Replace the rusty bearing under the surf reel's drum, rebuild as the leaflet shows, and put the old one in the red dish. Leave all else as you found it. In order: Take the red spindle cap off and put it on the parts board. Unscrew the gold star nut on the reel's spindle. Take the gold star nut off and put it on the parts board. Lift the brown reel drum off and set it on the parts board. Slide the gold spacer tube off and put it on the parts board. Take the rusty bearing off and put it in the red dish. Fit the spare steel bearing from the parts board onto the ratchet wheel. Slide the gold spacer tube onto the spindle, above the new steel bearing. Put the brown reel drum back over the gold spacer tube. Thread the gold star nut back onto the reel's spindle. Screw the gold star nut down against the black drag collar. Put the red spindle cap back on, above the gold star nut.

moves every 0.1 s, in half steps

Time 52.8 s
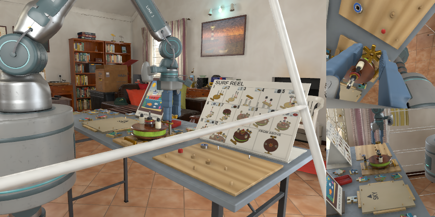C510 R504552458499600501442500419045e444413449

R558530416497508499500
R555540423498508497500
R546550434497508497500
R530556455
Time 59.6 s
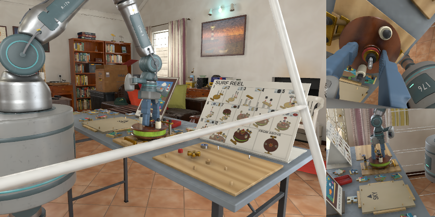C510 R480564491495600492444491418056e441417471

hold
R499502502
hold
R500498500500500500490
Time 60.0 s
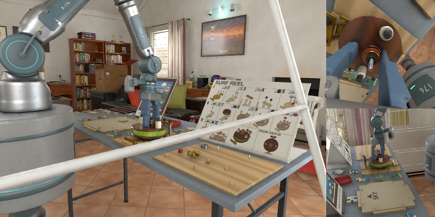C510 R480565491495600493444491418056e442418472

R498498499500500500490
R498498499500500500490
R498498499500500500490
R498498499500500500490
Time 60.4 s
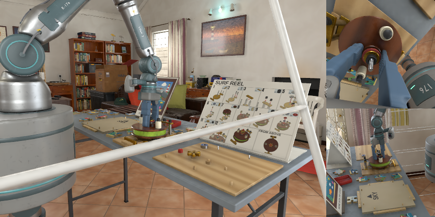C510 R480565491495600493444491418044e442418472

R498498499500500500490
hold
hold
hold
hold
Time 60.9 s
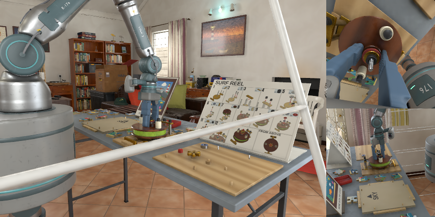C510 R480565491495600493444491418044e442418472

R498486499
R498472499
R500446500
R497426501
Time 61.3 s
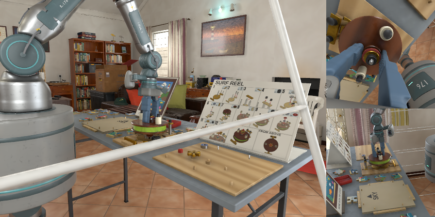C510 R480561491495600492444491418044e439416470

R497404501
R498396499
R503402499
R505416496
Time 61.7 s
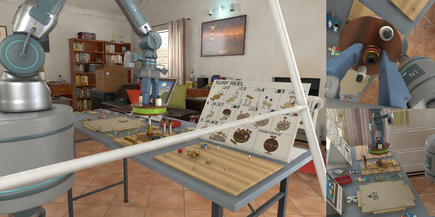C510 R481539491495600493444491418044e428406463

R515440488
R527462474
R544488458
R559506445
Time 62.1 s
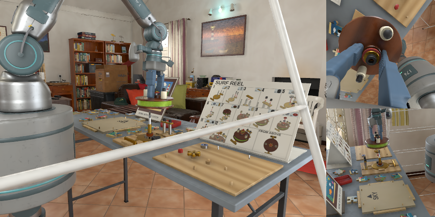C510 R487534485495600493444491418044e427405459

R572518433
R580522428
R583524424
R582524424
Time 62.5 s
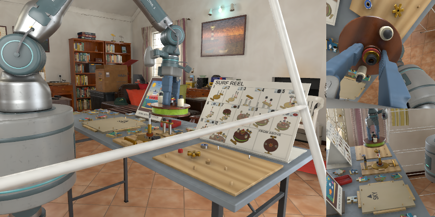C510 R502539472494600493444491418044e438410455

R582524423
R584524424
R583524426
R583522426
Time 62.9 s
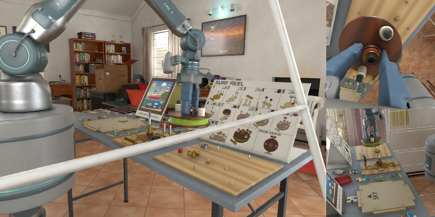C510 R521546454494600493444491418044e451418449

R583522426
R581522425
R582524426
R583524426
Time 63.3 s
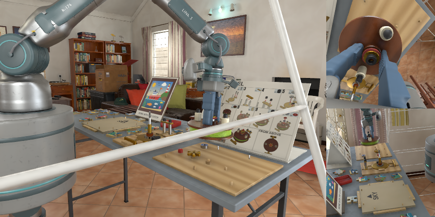C510 R538551438494600493444490418044e463429442

R584524426
R584522426
R581522427
R578522430502500496500
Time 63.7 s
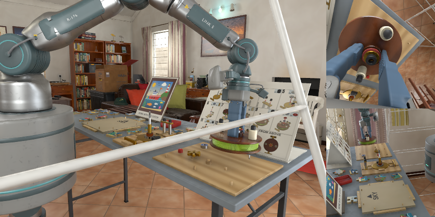C510 R555557423494600493444490418044e473445434

R566520440
R557520449
R538530467
R521540481
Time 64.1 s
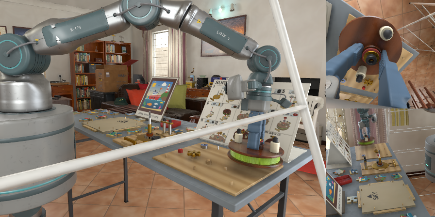C510 R565562414494600493444491418044e480461428

R507540495
R501530498
R497520501
R497512501
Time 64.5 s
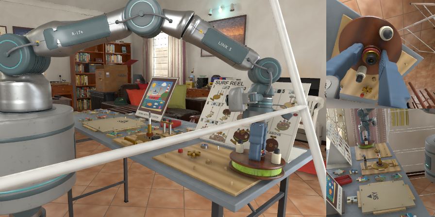C510 R566571413495600493444491418044e482467427

hold
hold
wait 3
R496498500500500500513
hold
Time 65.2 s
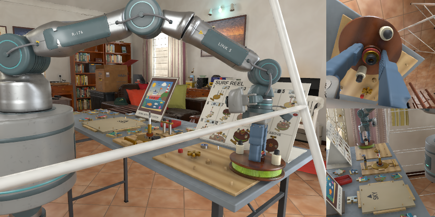C510 R566571413495600493444492418044e482468427

hold
hold
R497496501
R496482500
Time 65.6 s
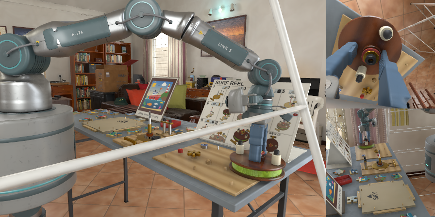C510 R566571413495600493444492418057e482468427

R492466498
R493442496
R494426499
R488432509
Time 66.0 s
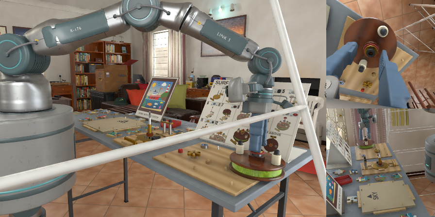C510 R566562412496600493444492418057e480461427

R475448523500502500470
R453468545500504500500
R432476562501506498500
R418482575503506499500
